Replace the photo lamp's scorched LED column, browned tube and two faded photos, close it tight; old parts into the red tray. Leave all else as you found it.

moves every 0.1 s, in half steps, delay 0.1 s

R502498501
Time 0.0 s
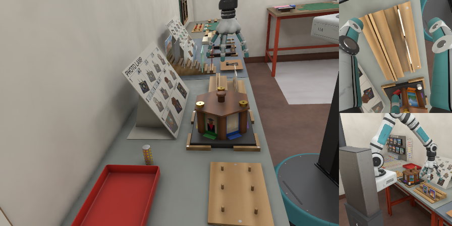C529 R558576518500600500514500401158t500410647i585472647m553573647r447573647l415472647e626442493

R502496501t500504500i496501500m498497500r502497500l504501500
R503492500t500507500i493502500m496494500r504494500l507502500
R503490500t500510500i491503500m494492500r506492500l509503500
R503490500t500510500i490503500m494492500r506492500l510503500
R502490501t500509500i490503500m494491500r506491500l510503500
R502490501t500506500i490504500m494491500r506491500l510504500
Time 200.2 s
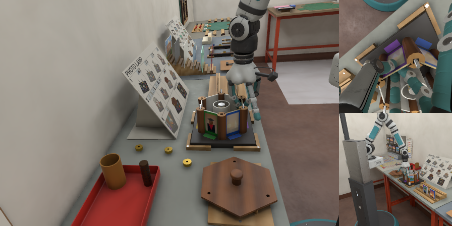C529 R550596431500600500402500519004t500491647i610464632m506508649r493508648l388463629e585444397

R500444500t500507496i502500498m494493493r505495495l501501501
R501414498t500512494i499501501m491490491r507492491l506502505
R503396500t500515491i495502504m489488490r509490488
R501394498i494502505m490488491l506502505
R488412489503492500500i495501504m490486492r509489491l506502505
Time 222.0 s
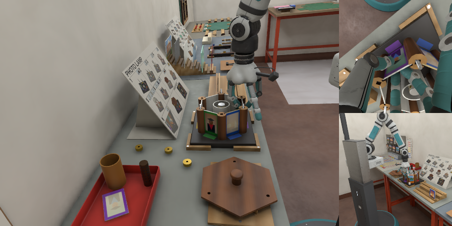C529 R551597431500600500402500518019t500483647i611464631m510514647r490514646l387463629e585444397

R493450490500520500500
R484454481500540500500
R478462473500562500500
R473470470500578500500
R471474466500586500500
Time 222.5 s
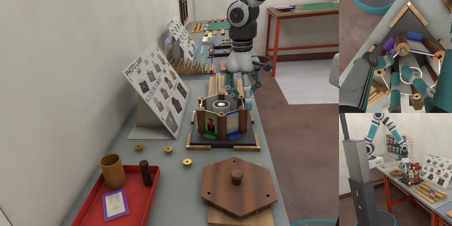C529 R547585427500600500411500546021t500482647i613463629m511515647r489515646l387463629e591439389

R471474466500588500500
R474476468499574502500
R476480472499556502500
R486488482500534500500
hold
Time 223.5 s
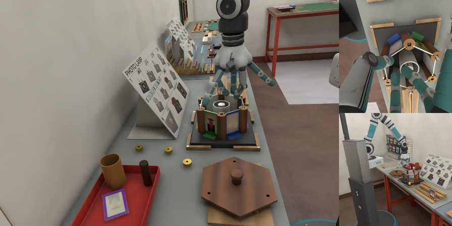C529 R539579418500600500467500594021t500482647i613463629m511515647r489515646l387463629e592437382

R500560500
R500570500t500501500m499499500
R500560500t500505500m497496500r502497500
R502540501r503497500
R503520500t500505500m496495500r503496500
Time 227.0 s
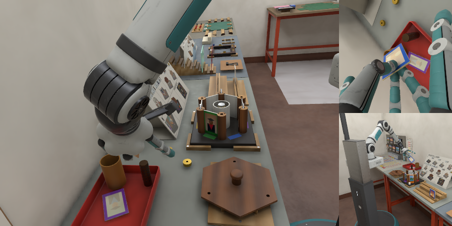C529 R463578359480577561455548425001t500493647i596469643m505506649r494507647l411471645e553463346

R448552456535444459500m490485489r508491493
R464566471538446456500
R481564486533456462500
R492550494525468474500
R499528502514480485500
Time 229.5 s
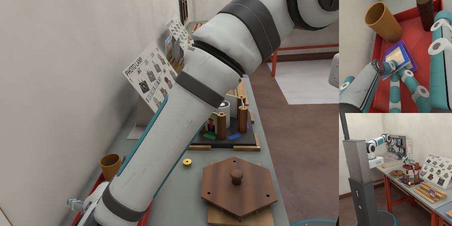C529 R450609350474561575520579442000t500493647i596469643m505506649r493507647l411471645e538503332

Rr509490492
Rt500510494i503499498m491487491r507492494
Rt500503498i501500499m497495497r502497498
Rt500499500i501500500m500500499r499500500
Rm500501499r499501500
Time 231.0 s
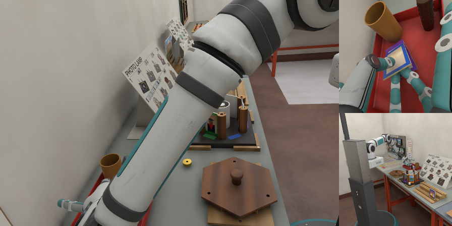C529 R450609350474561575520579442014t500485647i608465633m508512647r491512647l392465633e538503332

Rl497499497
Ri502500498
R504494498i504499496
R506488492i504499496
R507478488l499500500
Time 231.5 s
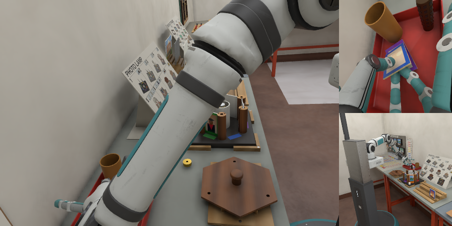C529 R451608350474561575520579442014t500485647i610464632m508512647r491512647l388463629e538503332

R507468488
R505462494
R503464500
R500476503
hold
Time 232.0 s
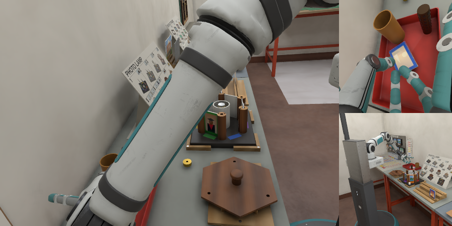C529 R451600347474561575520579442014t500485647i610464632m508512647r491512647l387463629e540497331

hold
hold
R505476506495504504500t500498500m502502500r499502500
R510454513491508506500t500496500m502503500r498503500
R521442533487512510500m502503500
R532448554484516515500
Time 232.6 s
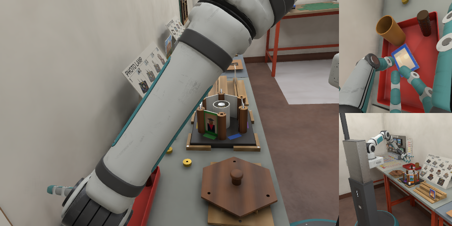C529 R452595348475563573516578439017t500483647i610465632m509513647r491513647l387463629e541491333

R545462573481518516500
R554478588482520514500
R558488593482520514500
R558490593482520514500
R558490593482520514500
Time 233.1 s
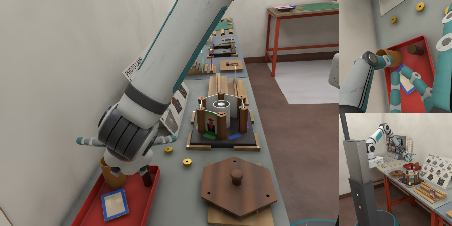C529 R464587368477571567495567426021t500481647i610465632m511515647r489515647l387463629e548470345

R560490594483522512500
R560490594483522512500
R558490593483522512500
R558492593483522510500
R558492593483522510500
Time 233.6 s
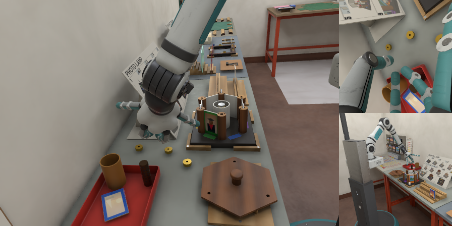C529 R480585392479578559471552420021t500481647i610465632m511515647r489515647l387463629e557456360

R558490593484522511500
R558490593484522511500
R558490593484524511500
R558490593484524508500
R558492593484524508500
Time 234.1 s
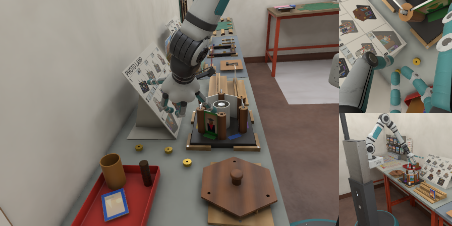C529 R496584417482585550450536421021t500481647i610465632m511515647r489515647l387463629e567448375

R559492591484524508500
R559490591486524509500
R559490591485526506500
R558492593485526506500
R556492592485526506500
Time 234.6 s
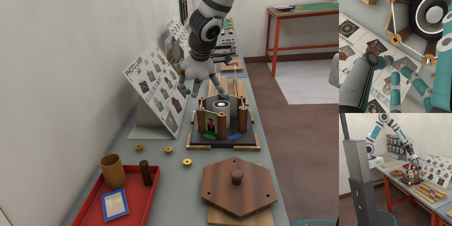C529 R512582442486591540430519431021t500481647i610465632m511515647r489515647l387463629e577445387

R556490592486526505500
R559490591486526505500
R559490591486526505500
R558490590488526503500
R558492590488526503500
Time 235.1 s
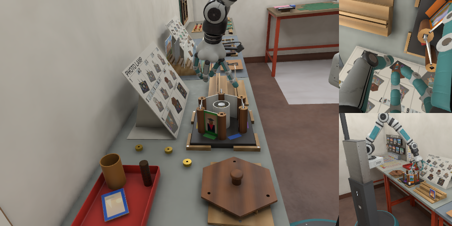C529 R528580467489595530415507448021t500481647i610465632m511515647r489515647l387463629e584446400

R558492590486526502500
R559492591486526502500
R558492590489526502500
R558490590489526502500
R558490590487528500500
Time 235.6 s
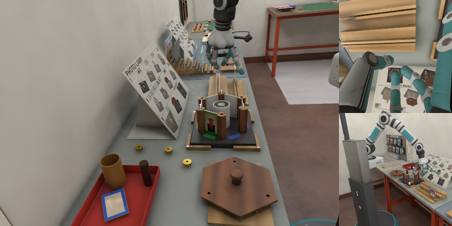C529 R544578492493598520404499471021t500481647i610465632m511515647r489515647l387463629e589452413

R559492589488528499500
R559492589488528499500
R558490590488528499500
R556492589490526497500
R552504584490526497500
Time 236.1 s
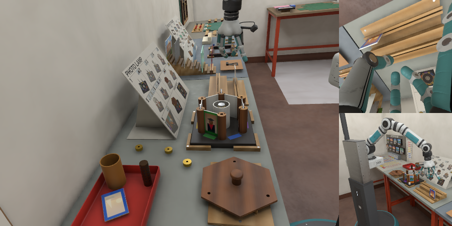C529 R560576517497600508400497497021t500481647i610465632m511515647r489515647l387463629e594464429

R546516572491526498500
R530526547494522498500
R514528521495516496500
R504518505
R500504500500502500500
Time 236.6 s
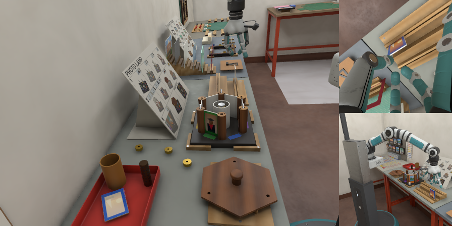C529 R570581533500600500402500518021t500481647i609465632m511515647r489515647l387463629e597481441

hold
hold
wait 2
R501498496
R499498494
hold
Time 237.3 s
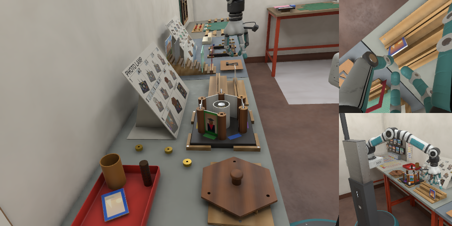C529 R570582533500600500402500519021t500481647i609465632m511515647r489515647l387463629e597482442

hold
hold
R499522494
R499546492
R499564492
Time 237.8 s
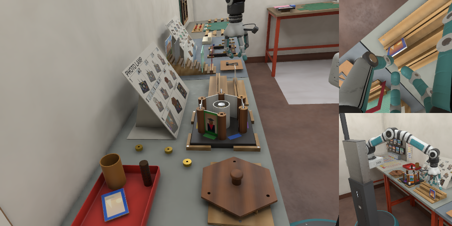C529 R570586532500600500402500519021t500481647i609465632m511515647r489515647l387463629e596483442

R501566496t500502500i503499497m499498500r502498500
R501556496t500506500m497496500r504495500
R501536498m497496500r504495499
R501516498t500506500m497495500r504494499
Rt500506500m497495500r504495500
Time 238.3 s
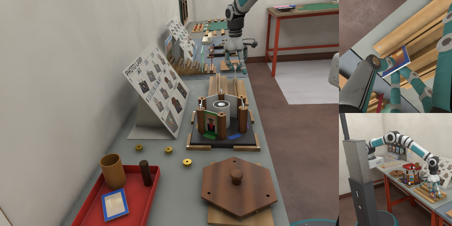C529 R569600532500600500402500519011t500486647i609465632m508512647r492511647l387463629e595490445

R500498497t500506500m497495500r503495500
Rt500506499m496495499r504494501
R500496497t500501499m494494501r504495501
R501486498t500504497m495495499r504496496
R501474496500502500500t500509494i501500499m494493493r507492492l503501502
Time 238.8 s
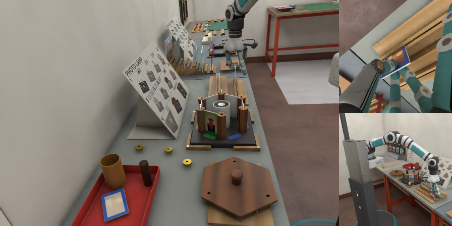C529 R569600531500600500402500519003t500491648i609465632m507507650r494507651l387463629e595490445

R496452485500506500500t500515491i498501502m492491489r509489489l506502505
R491438468500508500500i495502504m491491490r510489490l506502505
R484442441500516500500t500513493i494502504m491490491l506502505
R477456413500522500500i494501504r509488491l506502505
R475466399500526500500i494502504l506502505
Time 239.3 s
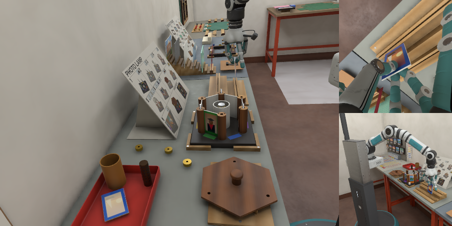C529 R567587522500600500404500528001t500493646i603467637m506507647r494507648l394466635e595477439

R473472395500526500500i493502504r509487490l506502504
R472474397500526500500i494502504l506502504
R472474397498526499500i493502504r510487490l507502504
R472474397497528500500i494502503l507502504
R472476397499528502500
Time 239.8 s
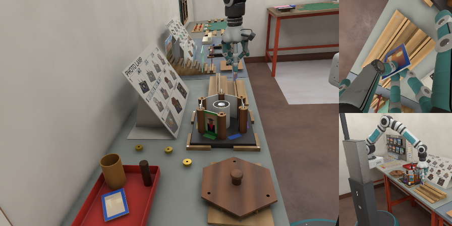C529 R559580494500600501414500551001t500494646i594469643m506508647r494507648l403469641e593457422

R475474396500526500500t500511493i496501502l505502503
R475474396498526499500
R472474397497526500500
R472474397499526502500
R475474396500526500500
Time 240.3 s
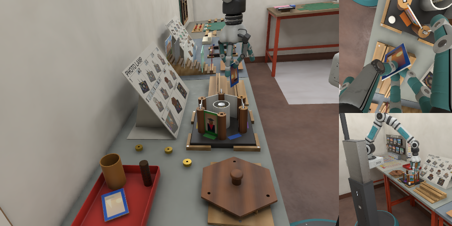C529 R551573466500600501430499571001t500494646i590471645m506508647r494507648l409471645e593444404

R475476396498526499500
R472476397497526500500
R471474399499526502500
R474474398499526502500
R475478399497526500500
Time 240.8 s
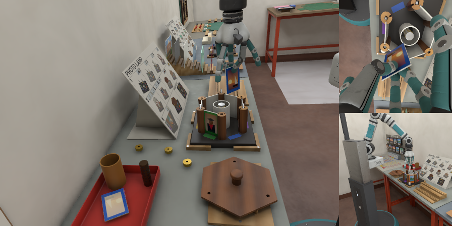C529 R543567438500600501450499587001t500494646i589471645m506508647r494507648l409471645e597436387

R477494410497526500500
R481510426500522500500
R488526456500514500500
R495532484497506500500
R500522497497502500500
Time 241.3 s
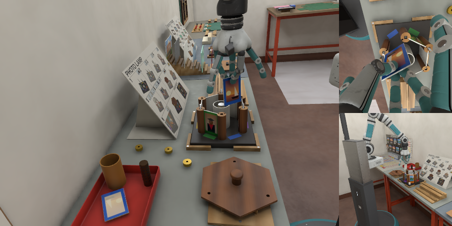C529 R538569419500600501467499594001t500494646i589471645m506508647r494507648l409471645e599434378

hold
hold
hold
R502500501
R502502501
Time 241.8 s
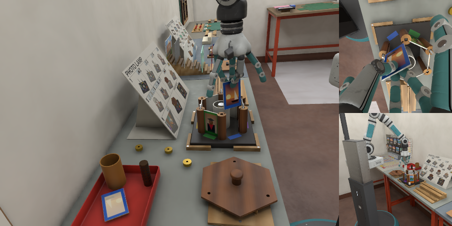C529 R538571419500600500467500594001t500494646i589471645m506508647r494507648l409471645e597435380

R501508498500498500500m491490492r511487489
R501514498500494500500
hold
R502502501
hold
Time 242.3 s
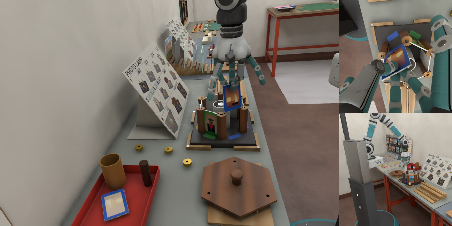C529 R538573419500600500465500594001t500494646i589471645m506508647r495507648l409471645e595436381

hold
hold
hold
hold
R502500501
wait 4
R501500498
R501504498
R501508498
R503508500
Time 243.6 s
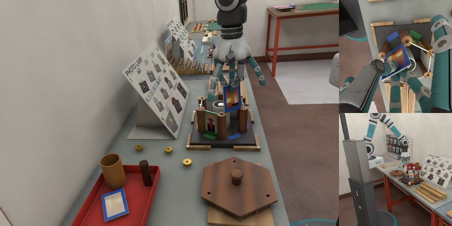C529 R538574419500600500465500594001t500494646i589471645m506508647r495507648l409471645e595436381

R502506501
R502504501
hold
hold
Rt501511494m491491493r512487489
R501500498
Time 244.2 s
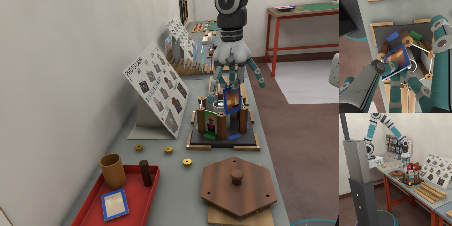C529 R538576419500600500465500594001t500494646i589471645m506508647r495507648l409471645e594436382

R504512495
R506528492
R505538494
R502544497
R503548500
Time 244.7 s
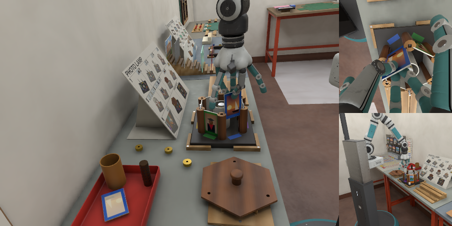C529 R539581418500600500465500594001t500494646i589471645m506508648r495507648l409471645e590438384

R502548501
R502546501
R501542498
R501532498
R501520498
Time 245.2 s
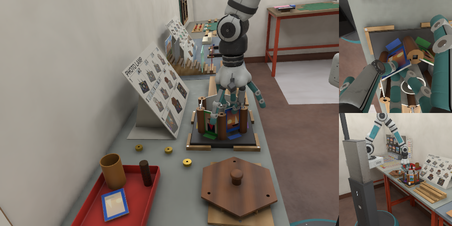C529 R539594418500600500465500594001t500494646i589471645m506508648r495507648l409471645e581443390

R502508501
hold
Rt501511493r512486489
hold
Rt501508495m493493495r509489492
Rt500503498m498498498r503496497
Rt500499500m501500500r500500499
Rr500501500
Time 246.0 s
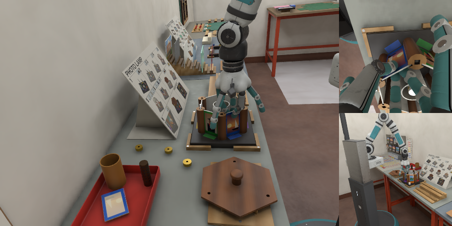C529 R539597418500600500465500594002t500493646i589471645m507508648r494508648l409471645e579445391

Rt500499500m500501500
Rm500501500r500500499
Rt500497499m501502499r499502499
Rt500493500i508498496m503504499r497504499l493498496
Rt500491500i513496492m503505499r496505499l487496492
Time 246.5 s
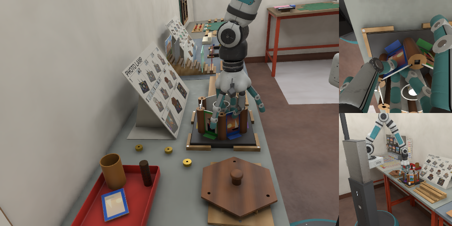C529 R539597418500600500465500594007t500490646i589471645m508510648r493510647l409471645e579445391

Rt500494500i513496492m502503499l487495492
Rt500497500i513496491r498502500l488496491
Ri511496492l490496492
Ri509497492l493498493
Rl493498493
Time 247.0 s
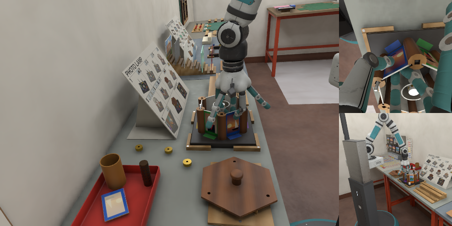C529 R539597418500600500465500594018t500483646i609465633m510514646r490514647l393465634e579445391

Rl496499496
Ri504499496l498499498
Ri504499496
R501498498
R501486498l496499496
R503472500
R503458500
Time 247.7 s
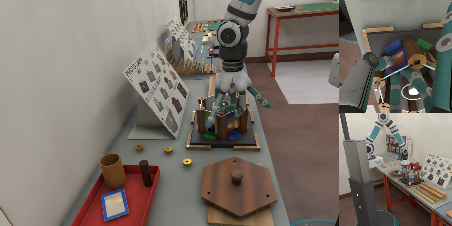C529 R539596418500600500465500594019t500483646i609465633m511514646r489514647l392465633e580444390

R502452501l498499498
R502458501
R503472500
R501486498
Rl496499496
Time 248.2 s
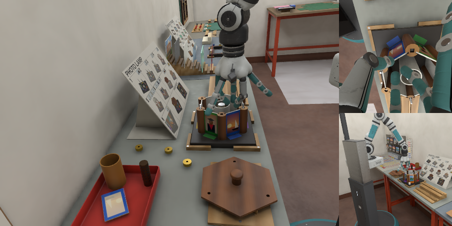C529 R539586418500600500465500594019t500483646i609465633m511514646r489514647l392465634e587439386

hold
Rl497499498
Ri502499498l494498494
Rt500490504i499500501m506509504r494508503l498499498
Rt500466508i491503506m520528507r480527507l508503506
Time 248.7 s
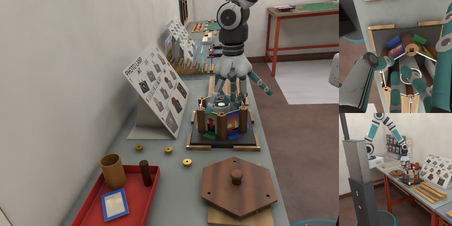C529 R539585418500600500465500594019t500483646i609465633m511514646r489514647l390464632e588439385

Rt500446505i483506511m533547504r466547504l520506514
Rt500439496i480507511m536550497r464550497l524508515
Rt500457492m526536493r474536493
hold
Rt500493497
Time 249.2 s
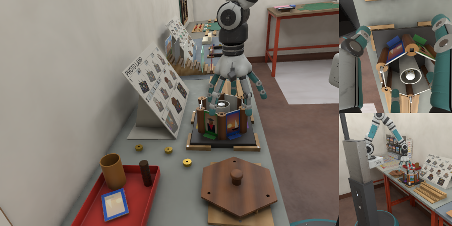C529 R539585418500600500465500594148t500417649i589471645m548566650r452565650l411471645e588439385

hold
Rt500502500i498500500r500501499l502500500
R500500493t500513500i495501500m498497500r502497499l505501500
R499500484t500514501i492502501m496494500r504494500l507502500
R497500478t500511500i491503500m494492500r506492500l509503500
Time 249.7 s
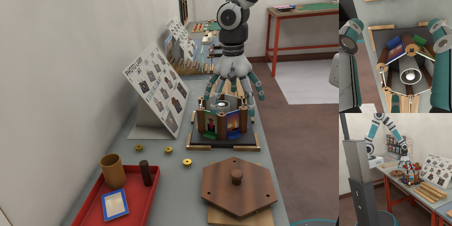C529 R539585417500600500465500594158t500414647i584473646m552572647r448571647l416472647e587439385

R496502475t500506500i490503500m494491500r506492500l510503500
R496502475t500504500i490504500m494491500r506492500l510504500
R496502475t500503500i490504500m494491500r506492500l510504500
R498502476t500504500i489504500m494491500r507491500l510504500
R498502476t500505500i489503500m493492500r507491500l510503500
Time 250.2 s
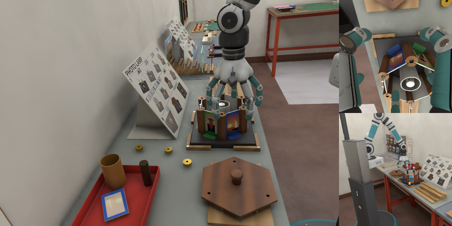C529 R537586411500600500465500594130t500427647i569478647m543559647r457559647l431478647e587439383

R496502475t500506500i489503500m493492500r506491500l510503500
R496502475499500502500t500507500i489503500m493491500r506491500l511503500
R495500476t500508500i489504500m494491500r507491500l511503500
R495500476t500508500i489504500m494491500r507491500l511504500
R498502476t500509500i489504500m493491500r507491500l511504500
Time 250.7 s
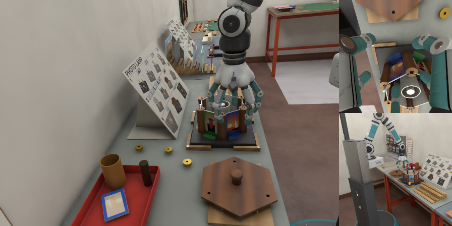C529 R536587404500600500465500594102t500436647i553483647m533546647r466546647l446482647e586439380

R498502476t500508500i489504500m493490500r507490500l511504500
R496502475t500509500i488504500m493490500r507490500l511504500
R496502475t500510500i488504500m493490500r507490500l511504500
R498502476t500511500i489503500m493490500r507490500l512504500
R498502476t500511500i495501500m496495500r504495500l506502500
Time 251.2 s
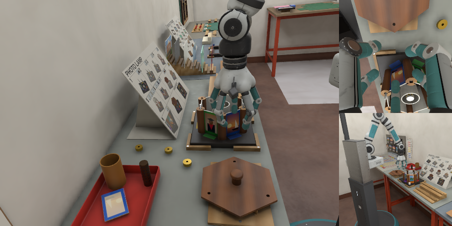C529 R535588397500600500465500594071t500450647i537488647m524532647r477532647l462488647e585439378

R496502475t500511499i496501499m497495499r503496499l506501499
R495502476t500511499
R497502478t500506500i498501500
R497502478t500505500r501499500
R496500475t500501499i497501499m497497499r502497499l504502499
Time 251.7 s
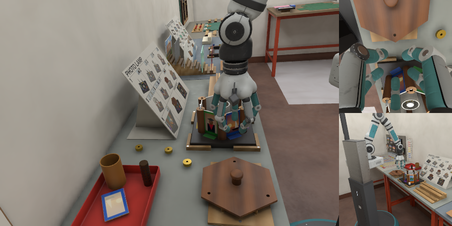C529 R533589390500600500465500594049t500466646i530490646m519525646r481526646l470490646e584439375

R496500475t500501500i499500500m500501500r500500501l499500500
R498502476t500502499i498501499m499499499r501499499l501501499
R498502476t500506498i492503497m496494497r505494497l507502497
R498502476t500511496i486505494m491488494r509488494l514505494
R497502478t500510496i486504494m491488494r508488494l514505494
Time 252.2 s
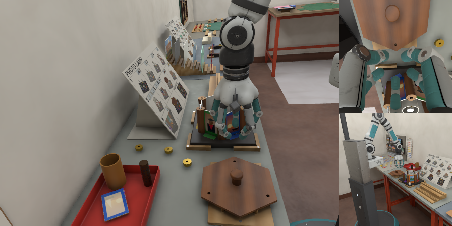C529 R532589383500600500465500594043t500470646i527492645m517523645r483523645l473491645e583439372

R497502478t500496502i507497503m504506503r496505503l493498503
R498502476t500492504r493510505
R496502475
R495502476
R497502478
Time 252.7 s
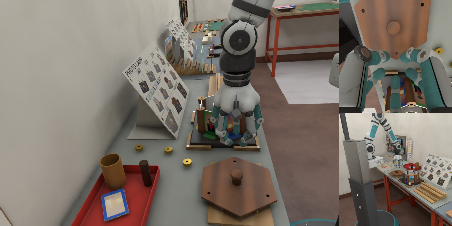C529 R531590376500600500465500594043t500470646i527491646m517524646r483523646l472491646e581439370

R498502476
R498502476i501500500
R497504478
R497506478
R497506478
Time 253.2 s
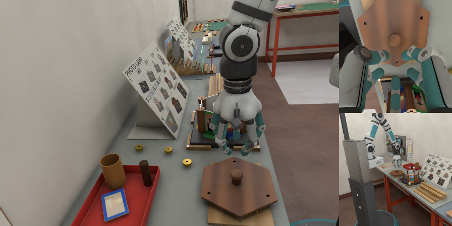C529 R529591370500600500465500594046t500469647i529490647m518525646r482525647l471491646e580440367

R498508479
R497512480
R498516483
R498518486
R500520490
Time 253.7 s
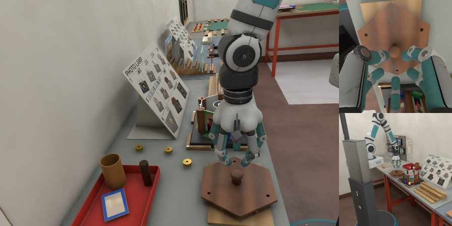C529 R528595364500600500465500594046t500469647i529490647m518525646r482525647l471491646e576442364

R501520496
R503514500
R502504501
hold
R502498501
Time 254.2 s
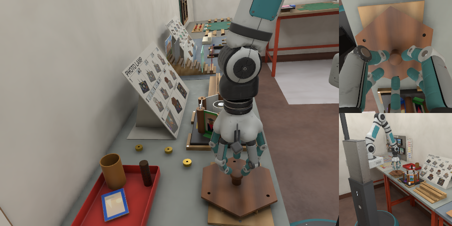C529 R528599362500600500465500594046t500469647i529490647m518525646r482525647l471491646e572444363

hold
R502510501
R503524502
R502538501
R502546501t500501500i499500500r500499500
R503540502t500505500i496501500m498497500r502496500l504501500
